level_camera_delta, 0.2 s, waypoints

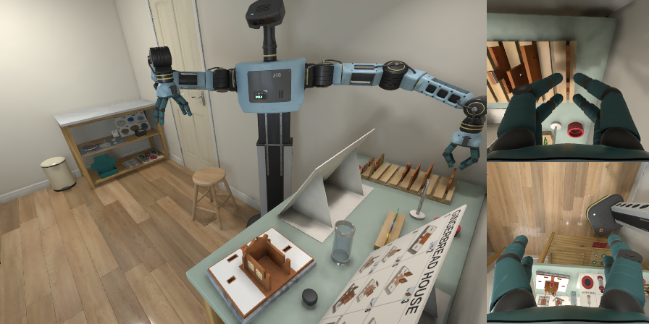R -301 243 925, 0 100 0, 66 0 75, 112, tips 19 -66 131, 19 66 131, -19 66 131, -19 -66 131. L 792 482 805, 0 100 0, 70 0 -72, 14, tips 19 15 131, 19 -15 131, -19 -15 131, -19 16 131. Base. Camera 606, -4 45 89, 100 8 0

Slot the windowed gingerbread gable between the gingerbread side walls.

R500500500500500500500t500500500i500500500 L502518502500500500500i500500500m500500500r500500500 B499501500
